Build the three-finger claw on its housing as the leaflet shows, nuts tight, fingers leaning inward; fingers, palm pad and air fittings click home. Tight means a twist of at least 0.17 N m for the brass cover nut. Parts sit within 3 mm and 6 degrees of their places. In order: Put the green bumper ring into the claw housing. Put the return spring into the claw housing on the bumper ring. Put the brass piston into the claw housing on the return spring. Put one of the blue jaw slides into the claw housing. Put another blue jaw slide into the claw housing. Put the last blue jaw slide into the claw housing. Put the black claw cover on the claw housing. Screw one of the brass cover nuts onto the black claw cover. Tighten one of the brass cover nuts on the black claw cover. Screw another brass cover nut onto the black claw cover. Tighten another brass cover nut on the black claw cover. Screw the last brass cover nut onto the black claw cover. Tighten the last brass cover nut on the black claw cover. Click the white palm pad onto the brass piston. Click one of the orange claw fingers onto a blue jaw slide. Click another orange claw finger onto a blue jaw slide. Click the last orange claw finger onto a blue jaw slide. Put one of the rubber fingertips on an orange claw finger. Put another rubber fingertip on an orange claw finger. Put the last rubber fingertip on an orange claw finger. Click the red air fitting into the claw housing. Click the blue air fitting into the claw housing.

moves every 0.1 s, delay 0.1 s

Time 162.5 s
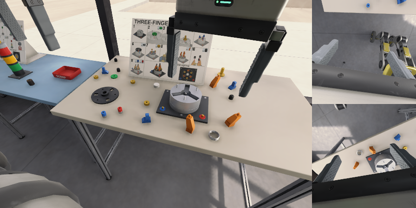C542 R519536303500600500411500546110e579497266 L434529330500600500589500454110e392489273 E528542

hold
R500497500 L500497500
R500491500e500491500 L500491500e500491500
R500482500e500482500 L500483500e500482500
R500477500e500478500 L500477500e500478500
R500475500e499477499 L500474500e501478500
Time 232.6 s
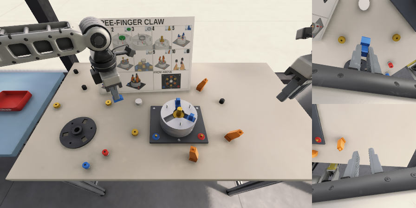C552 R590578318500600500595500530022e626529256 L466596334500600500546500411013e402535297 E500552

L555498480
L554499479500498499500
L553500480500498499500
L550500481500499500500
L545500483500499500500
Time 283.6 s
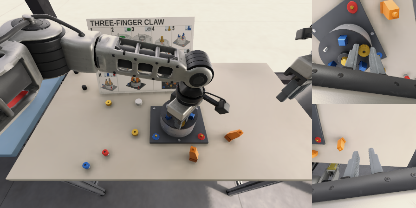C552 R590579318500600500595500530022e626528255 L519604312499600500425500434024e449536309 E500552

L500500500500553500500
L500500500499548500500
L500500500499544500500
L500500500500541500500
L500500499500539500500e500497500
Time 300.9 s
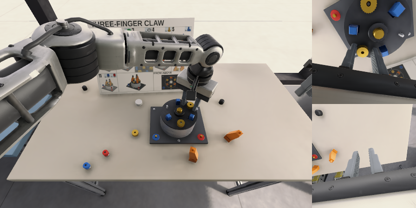C552 R607580323500600499600500501022e627529254 L529604330500600500414500551032e462536307 E500552

L500500500501443500500
L499500500500443500500e499499500
L500500501500444500500
L501500499500444500500
L500500499500443500500e499497500
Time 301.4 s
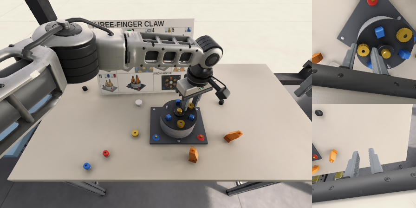C552 R607580323500600499600500501022e627529254 L529605330500600500415500448032e462536307 E500552

L499500500500443500500
L500500500500444500500
L501500499500444500500e502500500
L500500500500443500500
L500500501500443500500e501498500
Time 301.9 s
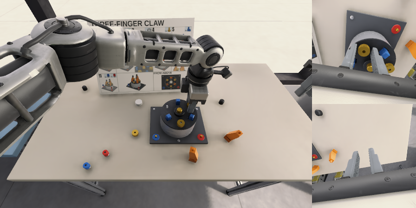C552 R607580323500600499600500501022e627528254 L529604330500600500506500400032e462535307 E500552

L499500500500443500500
L500500500500444500500
L500500500500444500500e501497500
L500500500500443500500
L500500500501443500500
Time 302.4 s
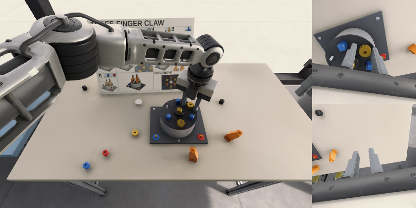C552 R607580323500600499600500501022e627529254 L529604330500600500591500459032e462534307 E500552

L500500500500444500500
L500500500500444500500e501498500
L500500500500443500500
L500500500500443500500
L500500500500444500500e501498500
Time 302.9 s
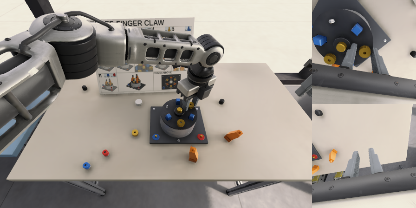C552 R607579323500600499600500501022e626529254 L529604330500600500579500562032e462534307 E500552

L500500500501445500500
L500500500501453500500
L500500500500465500467
L500500500500480500500
hold
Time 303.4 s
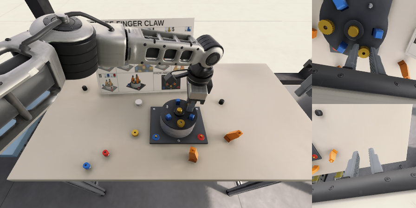C552 R607580323500600499600500501022e627529254 L529604330499600500506500600024e462534307 E500552

hold
hold
L500500500500512500500e501497500
L500500500500528500500
L500500500500542500500
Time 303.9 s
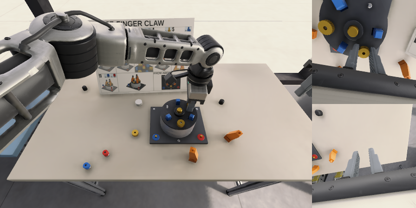C552 R607580323500600499600500501022e627529254 L529604330500600500517500599024e462533307 E500552

L500500499500551500500e498500500
L500500499500555500500
L500500499499557500500
L499500498499557500500e498500500
L499500498499557500500
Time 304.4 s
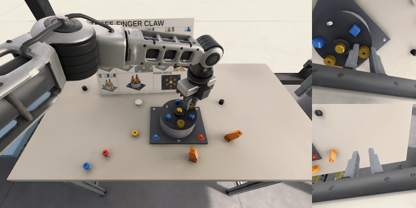C552 R607580323500600499600500501022e626529253 L529605330500600501587500549024e462534307 E500552

L498500498499557501500
L498500498500557501500
L497500498500556501500e500499501
L497500498499556501500
L496500498499557502500
